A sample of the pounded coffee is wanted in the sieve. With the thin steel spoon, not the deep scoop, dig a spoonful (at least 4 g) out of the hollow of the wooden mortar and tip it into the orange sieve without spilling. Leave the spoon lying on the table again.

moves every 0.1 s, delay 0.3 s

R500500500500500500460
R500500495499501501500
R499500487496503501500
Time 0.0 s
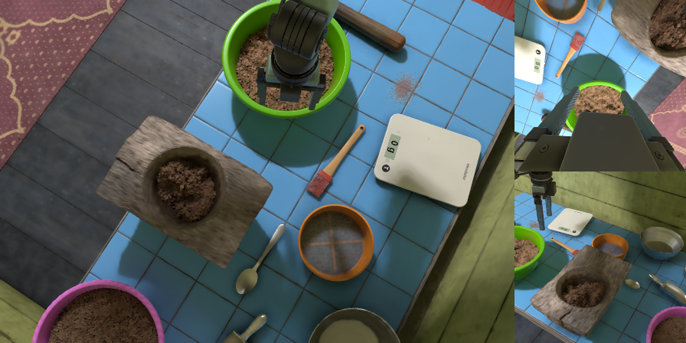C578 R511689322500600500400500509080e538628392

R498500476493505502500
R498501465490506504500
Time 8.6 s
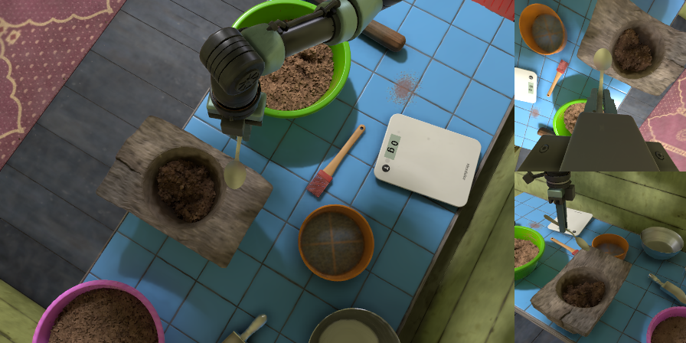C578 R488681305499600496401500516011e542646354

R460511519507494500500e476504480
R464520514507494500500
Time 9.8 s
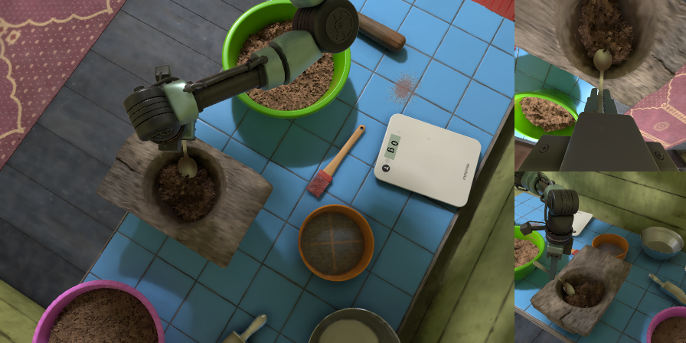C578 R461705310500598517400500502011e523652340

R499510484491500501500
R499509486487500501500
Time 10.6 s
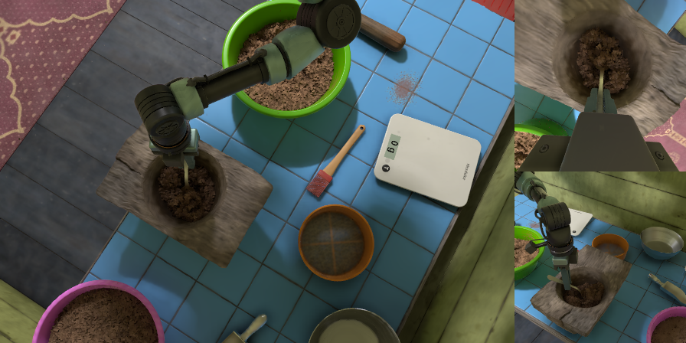C578 R460715298499599488400500502011e525654344

R500490503482500501500e513499512
R500492505482500501500e511500513
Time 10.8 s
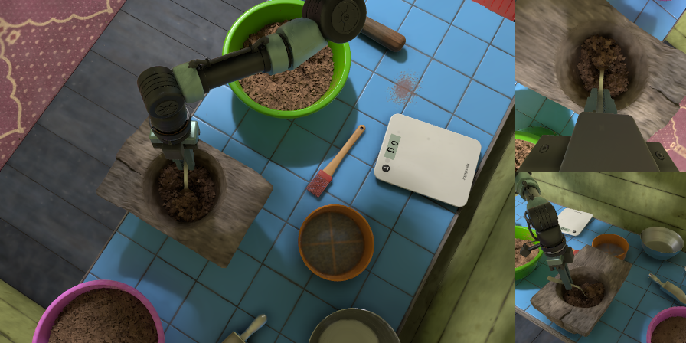C578 R460714297500597474400500502011e527655347

R501494505483500500500e509500513
R500495505484500500500e507500511
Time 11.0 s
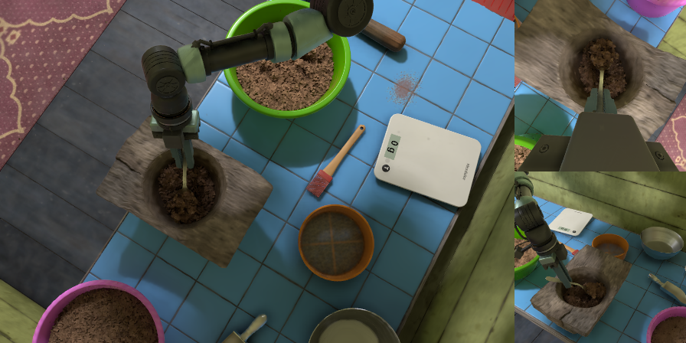C578 R460712298499592461400500502011e530655350

R500496505487500500500e505500508
R500497504490500501500e504500505
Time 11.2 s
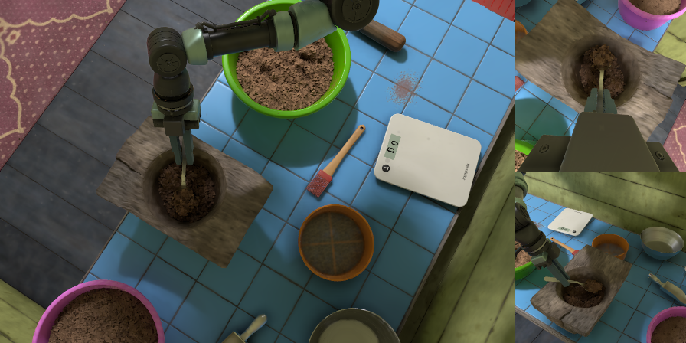C578 R460710299499586449400500502011e533655353

hold
hold
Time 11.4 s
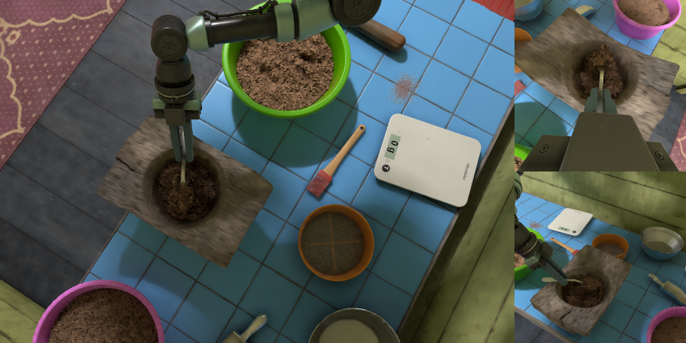C578 R460709300499579439400500502011e534655356

hold
hold
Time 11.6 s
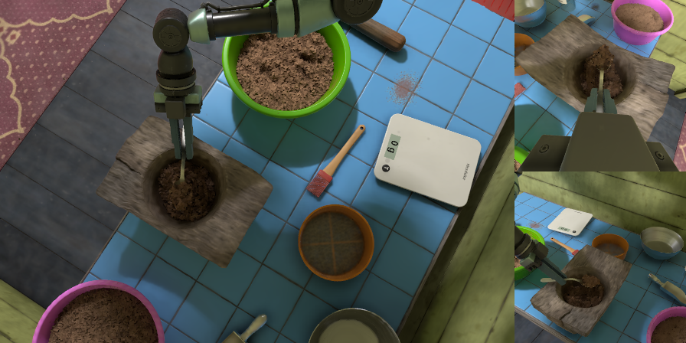C578 R460708301498575434400500502011e535655357

R500500500499500500500
hold
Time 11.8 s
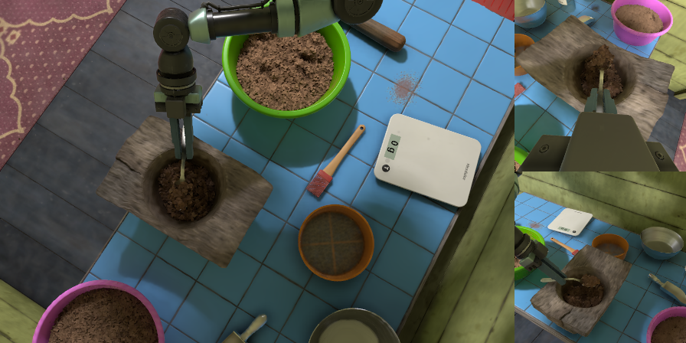C578 R460708301498575434400499502011e535655357

R503497499
R507493497499501500500e506499508
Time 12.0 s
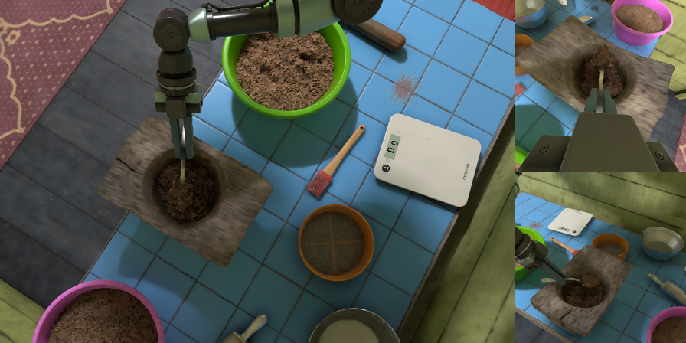C578 R460708301498575434400500502011e535655357

R513491494499502500500e511498515
R518490492498503500500e515495520
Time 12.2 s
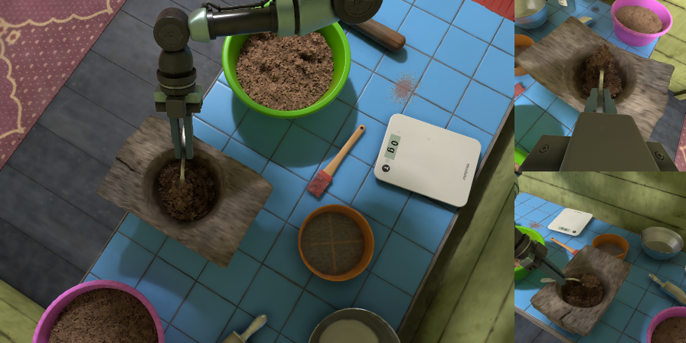C578 R460708301498575434400500502011e535655357

R524490491498504500500e519492527
R529491490498504500500e521491534
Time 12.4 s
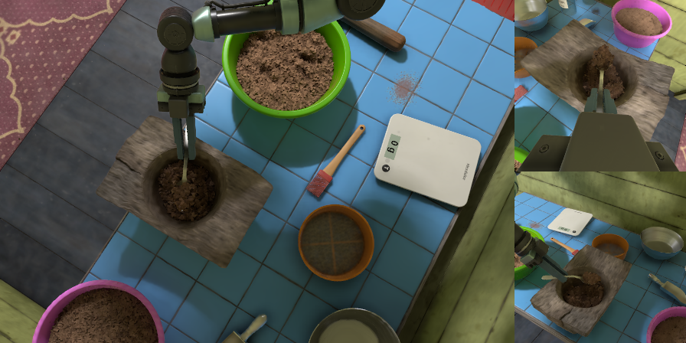C578 R462706300497574433400500503011e537655359

R536493488498505500500e520489541
R540495488499506500500e518489544
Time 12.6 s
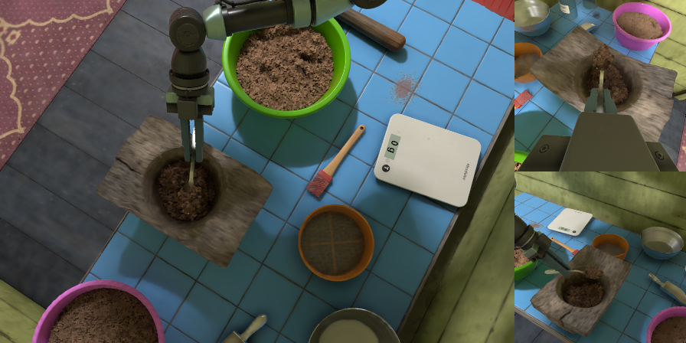C578 R467704298496573432400500506011e540654363

R543498488499506500500e514489543
R543500488499506500500e509490538
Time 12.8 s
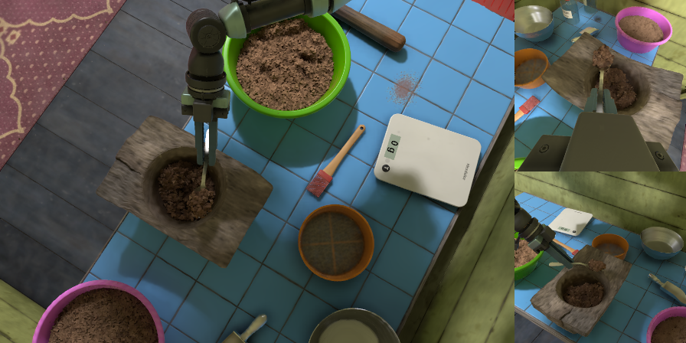C578 R474702296493572431400500509011e545652371

R543503489499507500500e507489531
R543506490499507500500e505489523
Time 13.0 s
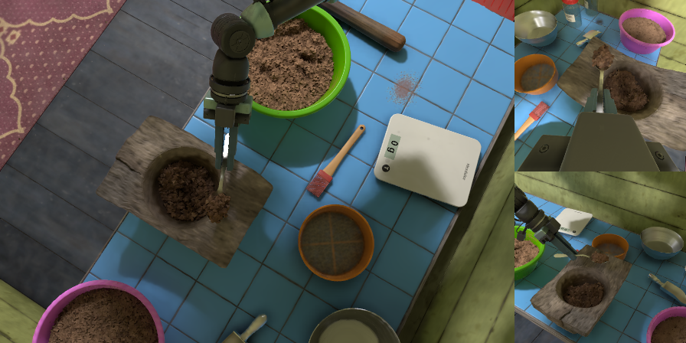C578 R483702293490572431401500514011e549649380

R543507490500506500500e505489516
R543508490500506500500e506488508
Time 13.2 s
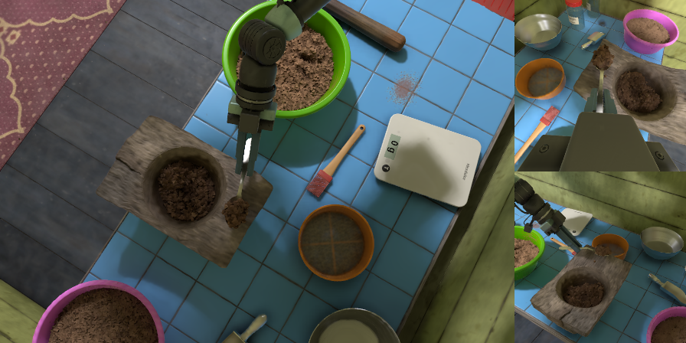C578 R493702291486572431402500519011e551647389

R543510490500507499500e507487502
R542511490500507499500e505490498
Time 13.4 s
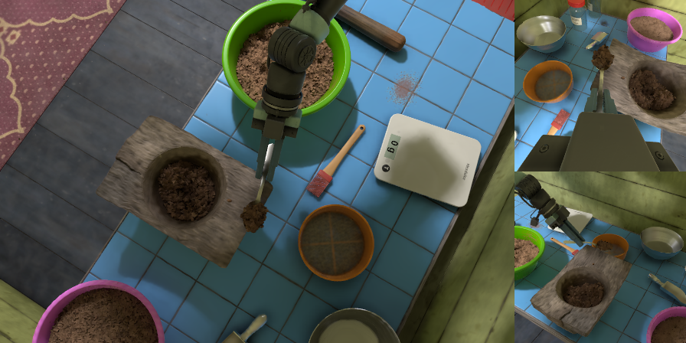C578 R503703289483571432403500524011e552644394

R541513491501506500500e503495495
R541515492501506500500e500501493
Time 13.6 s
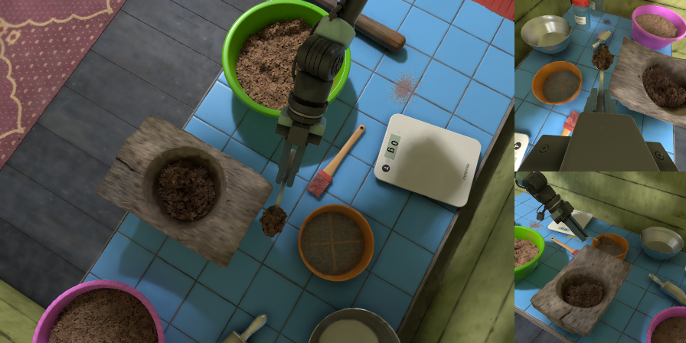C578 R512705287480571433404500529011e553641396

R540517492501506499500e494513494
R538519492500506499500e486526493
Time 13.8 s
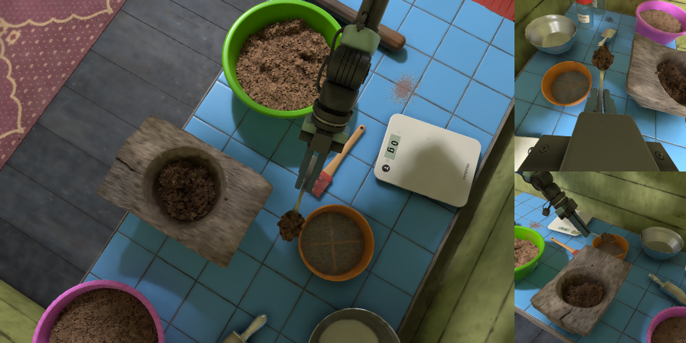C578 R522708285477572434406500533011e555639396

R533520494500506499500e483529490
R529521496501505499500e484525486
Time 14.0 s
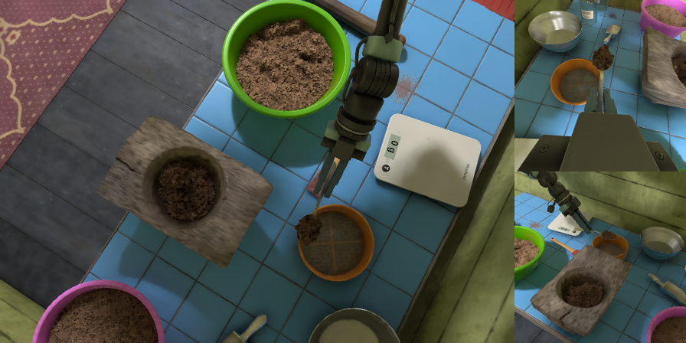C578 R532711283474572436407500537011e555638394

R523520497502504499500e489516484
R517518498501503499500
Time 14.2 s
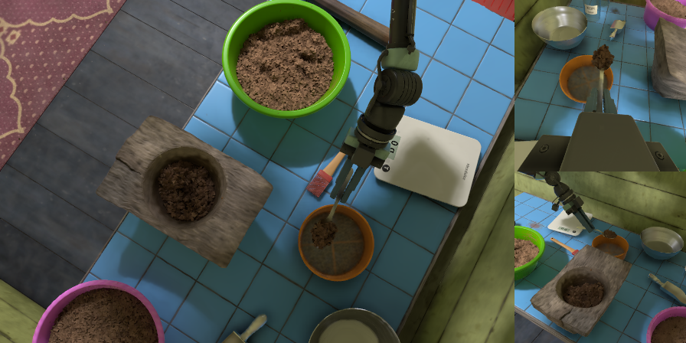C578 R540716281471572437409500541011e552644393

R512515499501502499500
R508512499
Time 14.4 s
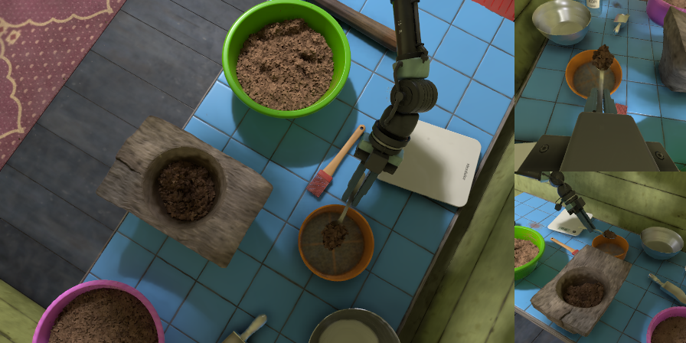C578 R546720281469573439411499545011e549650390

R505507500
R501502500
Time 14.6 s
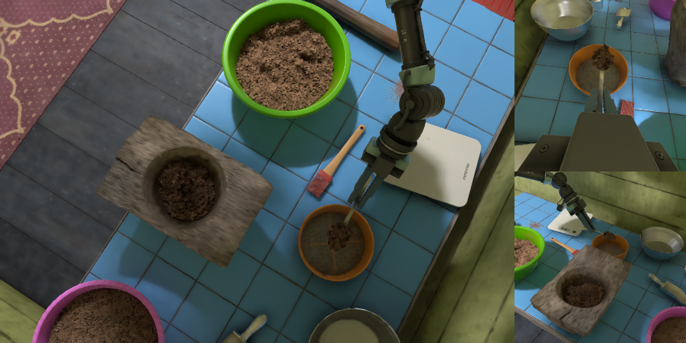C578 R549724280468574440412500547011e547652386

hold
R500500500500501500500
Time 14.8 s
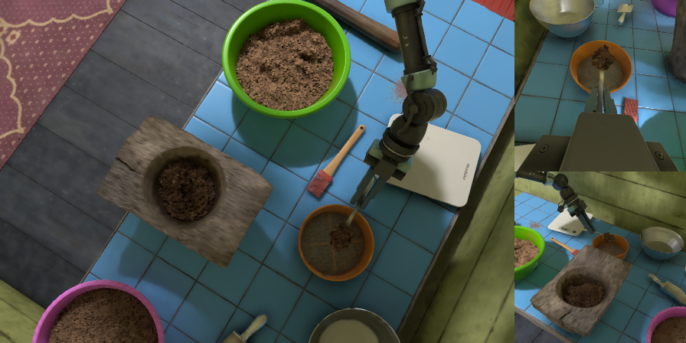C578 R550726280468574441412500547011e547652384

R500500500
hold
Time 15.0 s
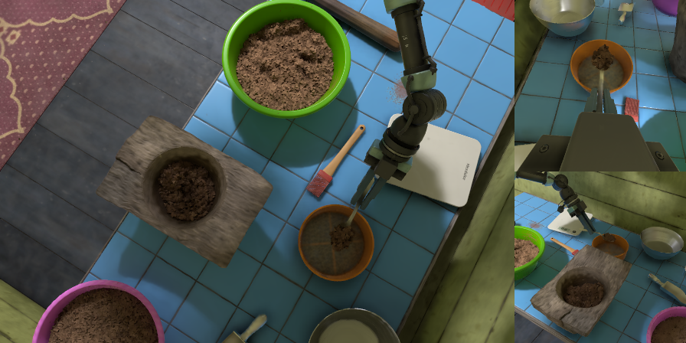C578 R550727280468574441412500547011e546652384

hold
hold
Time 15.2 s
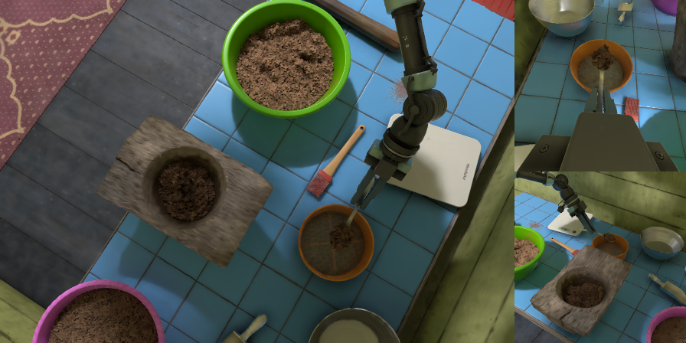C578 R550727280468574441412500548011e546652384

R500499501502499496500
R500498501505498492500e505493503
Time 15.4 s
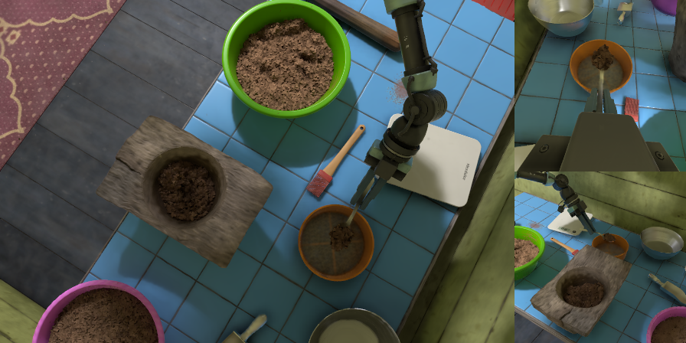C578 R550727280468574441412500548011e546652383

R500498501507498489500e505494500
R499498500508499486500e503496498
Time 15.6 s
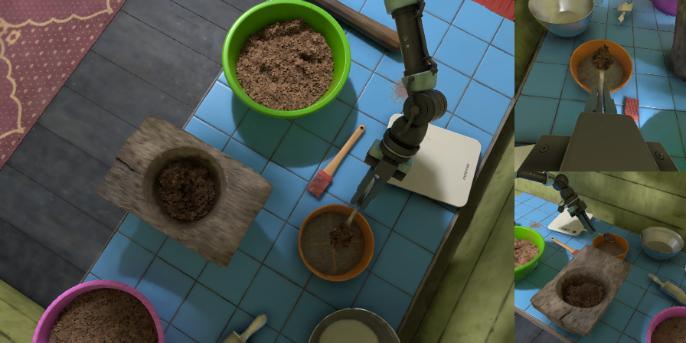C578 R550727280468575441412500548011e546652383

R499498500507499484500e499501497
R499497499507498483500e495506496
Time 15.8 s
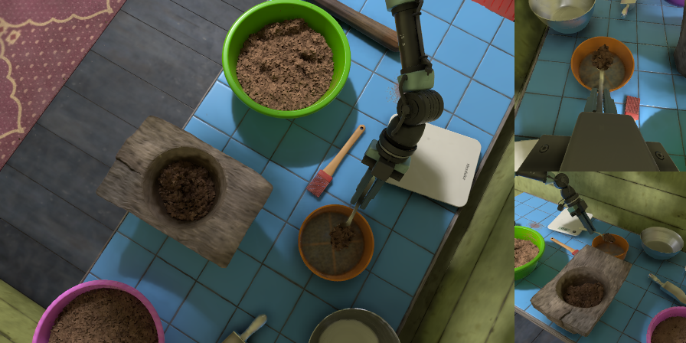C578 R551726280475579445411504546011e548651384

R499497499506498483500
R499497499505500483500e498502491
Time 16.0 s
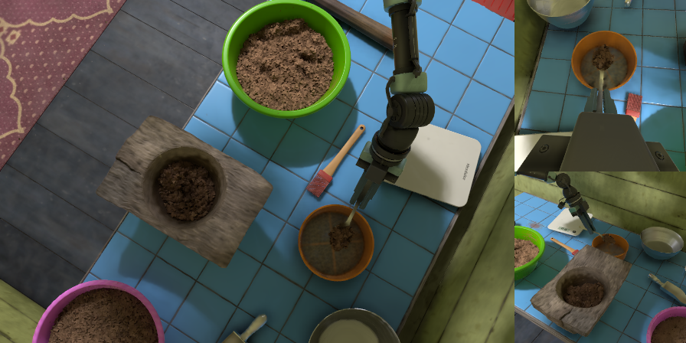C578 R550726280485585450412512546011e548650384

R498498498505501482500e492508490
R497498498504501482500
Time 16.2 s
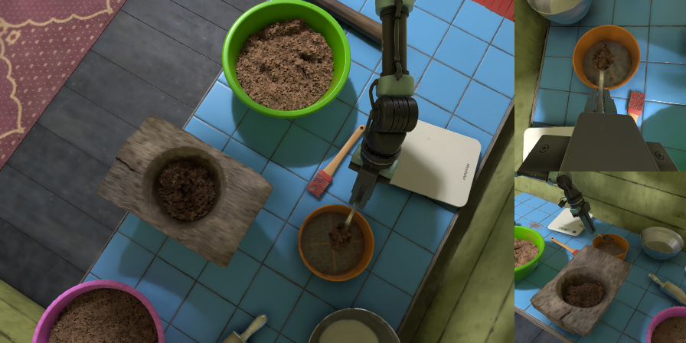C578 R550725280497589454413520546011e547651383

R498497498503502482500e494505489
R498497498503503482500
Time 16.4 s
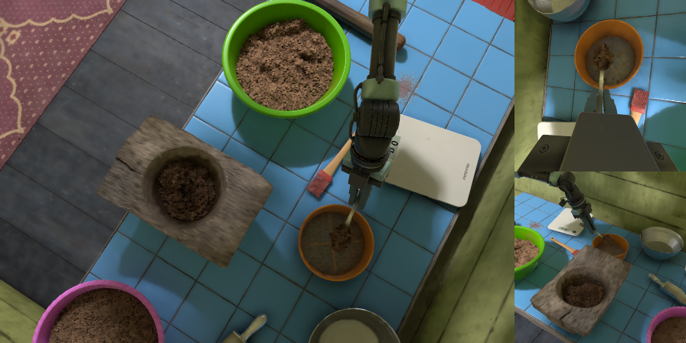C578 R550724280508590458417530547011e547651381

R497498498503503482500
R497498498502504482500
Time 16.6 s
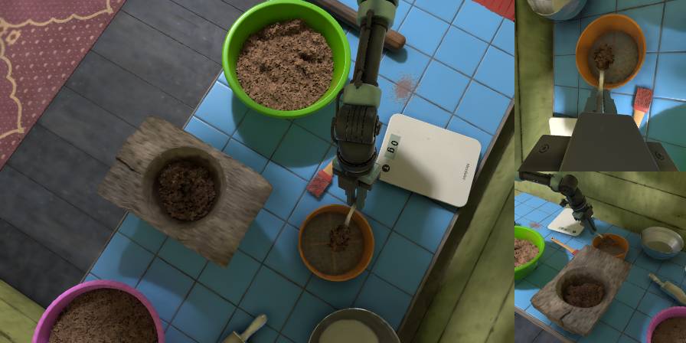C578 R549724280520590461422539549011e545653379

R497498498502505483500
R497497498502505483500
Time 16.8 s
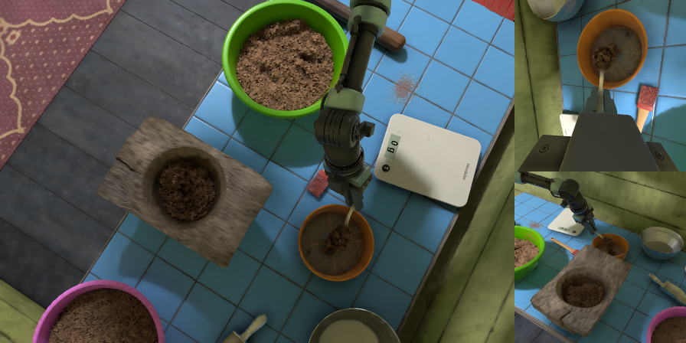C578 R548723279532587462429548552011e544654376

R497497498501506483500
R497498498501507483500
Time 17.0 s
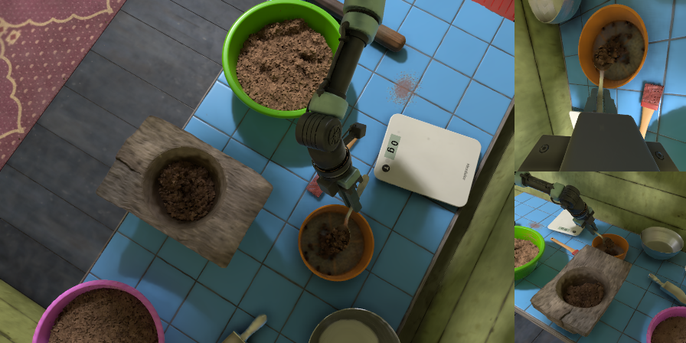C578 R548723279542583463438556555011e543654373

R497498498501507483500
R497497499501507483500
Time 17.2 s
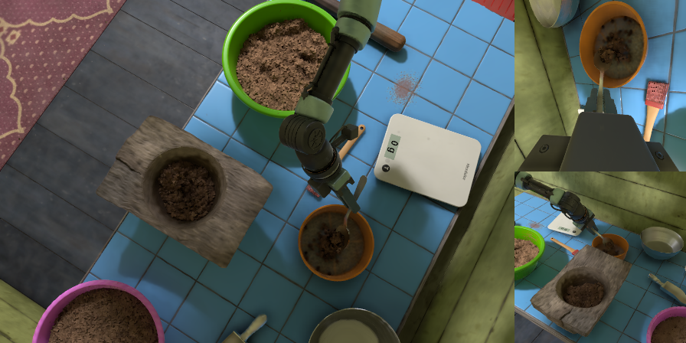C578 R547722278551577462449563559011e542654370

R497497499501507484500
R497497499501508485500
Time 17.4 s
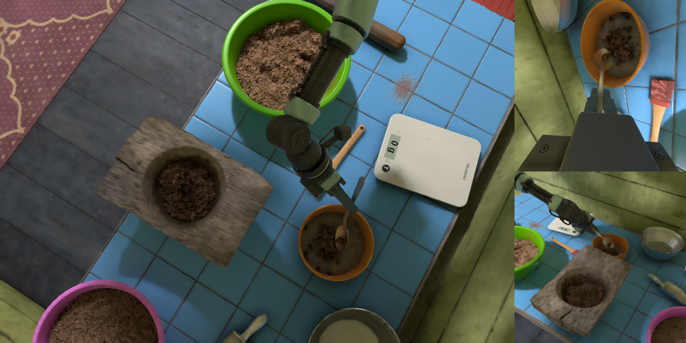C578 R546722278558570460461568562011e542654368

R497498499501507487500
R499498500501505489500
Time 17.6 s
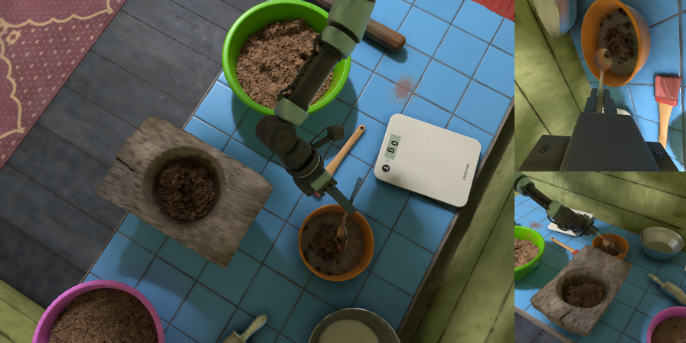C578 R546721278565563457473572564011e540654366

R499499500501503494500
hold
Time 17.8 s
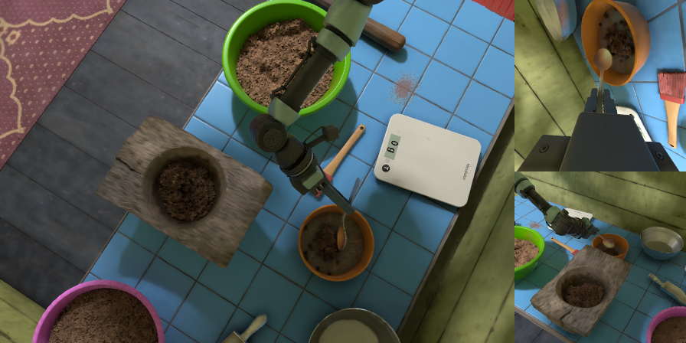C578 R545721277569556453485574566011e540654364

hold
R500487500499499503500
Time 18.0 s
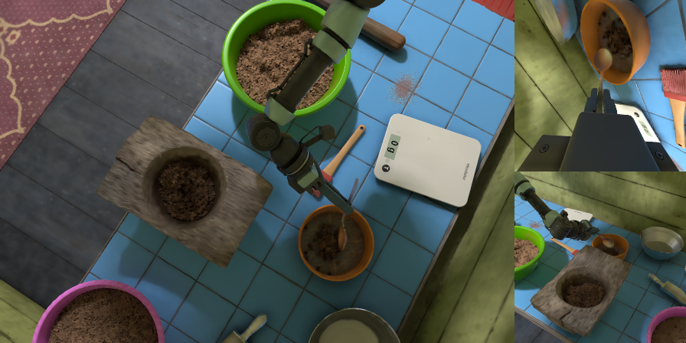C578 R545720277571551452493574567011e539655363

R499473500498497506500e507499513
R497464500496495510500e507500516
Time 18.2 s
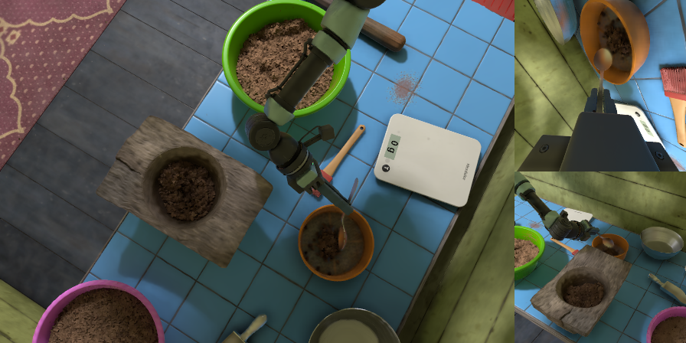C578 R545720277571551452493574567011e539654363

R494460499495495513500
R490463497495495516500
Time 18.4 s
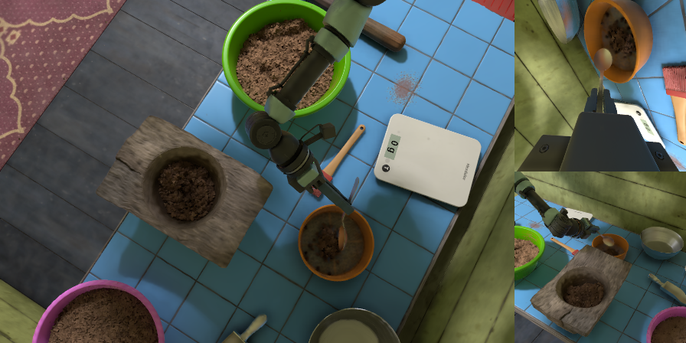C578 R544716277570552452490574566011e540654363

R487470496495495517500
R485479495495495517500
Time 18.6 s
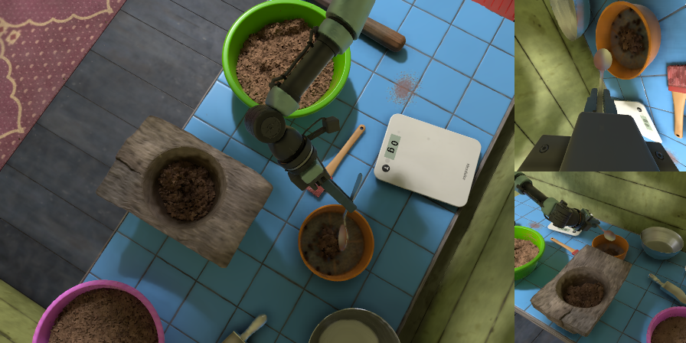C578 R543708277567557453481575563011e541654367

R485485495495496517500
R483490494495497518500
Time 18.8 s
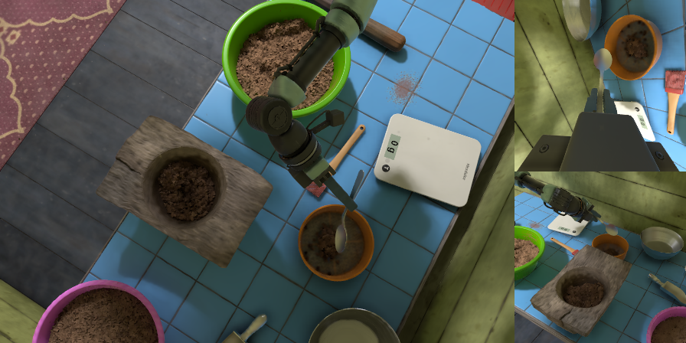C578 R541700276561563453469574559011e543653369

R482494493496498518500
R481499493497498518500
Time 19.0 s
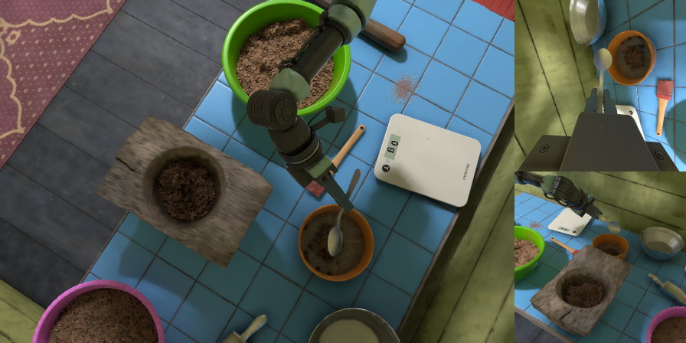C578 R537696275554569452458572555011e543654370

R481502492497499518500
R481506491497500518500
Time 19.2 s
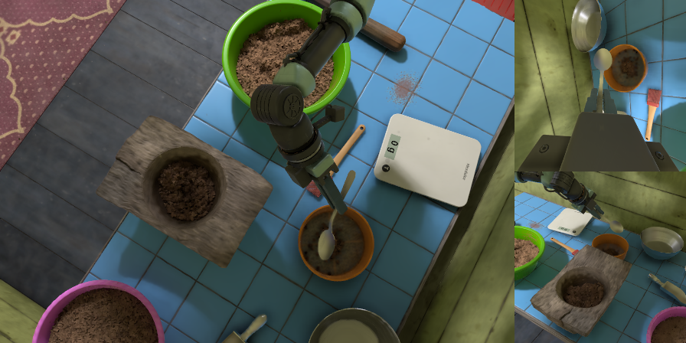C578 R534694274545574450447567552011e542655370

R481509491498500519500e498502502
R480512491498500519500e499502502
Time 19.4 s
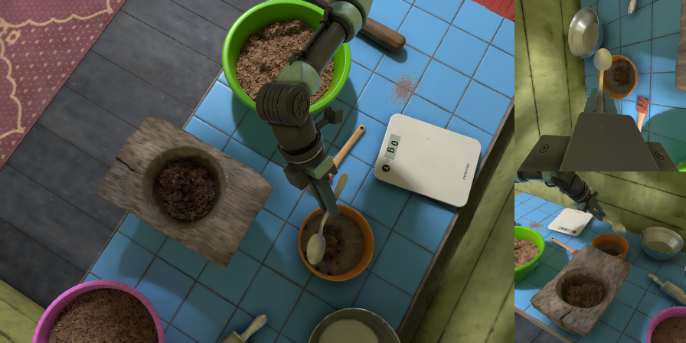C578 R529694272535579449437560549011e540656371

R481515490498501518500e495506502
R480520489499502518500e491509502
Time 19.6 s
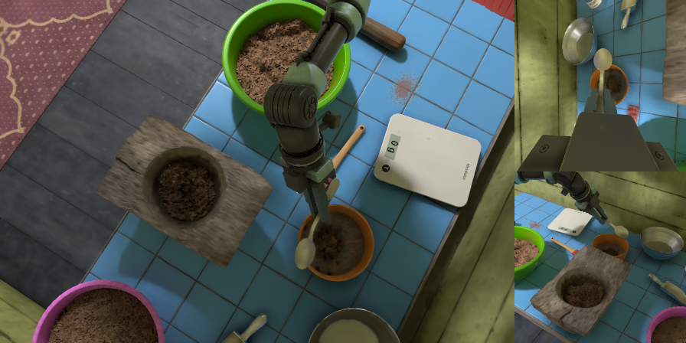C578 R525695270524582447429552548011e539658371

R479524489499503519500
R478530488499503519500
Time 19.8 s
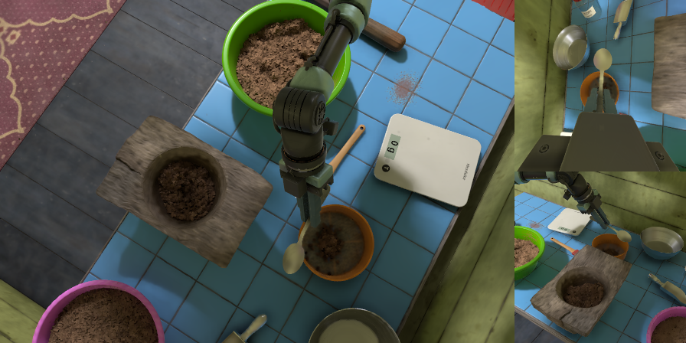C578 R521698268512583446423542548011e539658372

R479535488500503518500
R479541488500504516500
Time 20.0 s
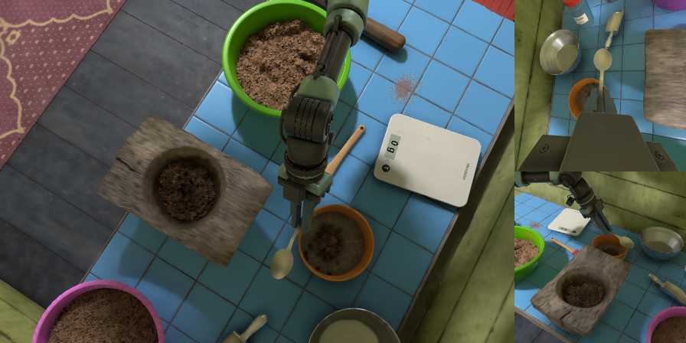C578 R516703265499584445418531549011e537660372

R481546488499504515500
R484548489499503512500
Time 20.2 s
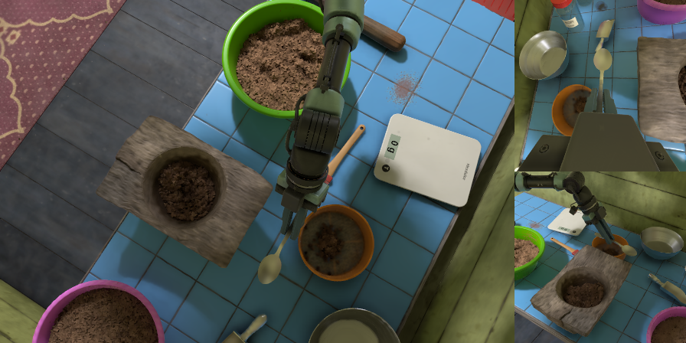C578 R512710262486582445416519550011e534662372

R488546491499502508500
R492540493499501505500
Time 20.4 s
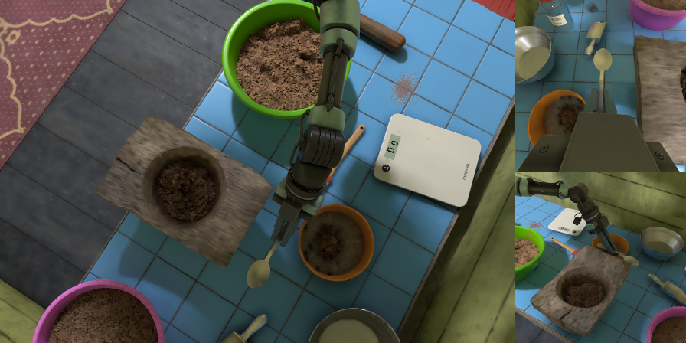C578 R507720259474580446416509553011e532664370

R496531496498501502500
R498522498
